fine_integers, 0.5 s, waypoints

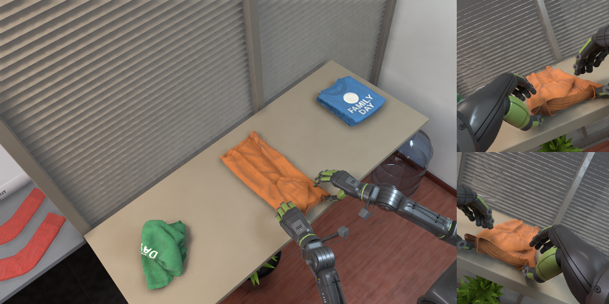R 541 -61 35, 55 35 -76, 81 0 58, 44, tips 15 18 124, 21 76 125, 4 78 125, -12 74 122, -27 77 109. L 546 71 32, 55 -33 -77, -81 0 -58, 46, tips 15 -17 125, 21 -78 126, 4 -78 126, -12 -76 121, -27 -78 109. Base. Camera 68 560 1290, 52 -31 -79, -63 -77 -12
54149,-6064,3485,18564,20780,9835,4390,1512,1848,12416,2092,7639,12544,409,7838,12527,-1227,7432,12161,-2734,7677,10902,54610,7129,3171,-18523,20733,-9671,4561,1486,-1695,12461,2130,-7755,12561,366,-7756,12550,-1244,-7617,12135,-2741,-7828,10948,0,0,0

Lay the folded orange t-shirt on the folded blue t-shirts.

54504,-6095,2684,20799,22157,7748,3699,1519,2172,12415,2091,7277,12544,406,7398,12540,-1249,7189,12162,-2752,7426,10904,55025,7132,2500,-20757,22069,-7651,3845,1498,-2080,12436,2128,-7469,12555,367,-7601,12545,-1244,-7215,12131,-2735,-7444,10937,15,0,0
